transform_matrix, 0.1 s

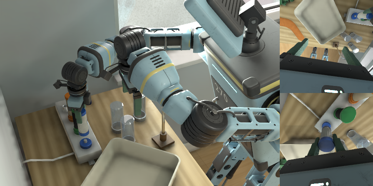R 610 -218 210, 0 0 -100, -47 -88 0, 41. L 468 -1 426, 0 0 -100, 0 -100 0, 110. Base. Camera 729 874 1201, -24 -73 -63, -95 32 -1
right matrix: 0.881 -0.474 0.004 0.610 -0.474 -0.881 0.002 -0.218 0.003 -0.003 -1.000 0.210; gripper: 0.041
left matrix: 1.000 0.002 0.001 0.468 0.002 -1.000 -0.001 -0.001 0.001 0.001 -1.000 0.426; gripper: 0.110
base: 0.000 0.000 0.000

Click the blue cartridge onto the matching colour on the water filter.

right matrix: 0.881 -0.474 0.003 0.610 -0.474 -0.881 0.002 -0.218 0.002 -0.004 -1.000 0.200; gripper: 0.031
left matrix: 1.000 0.002 0.001 0.468 0.002 -1.000 -0.002 0.000 0.001 0.002 -1.000 0.426
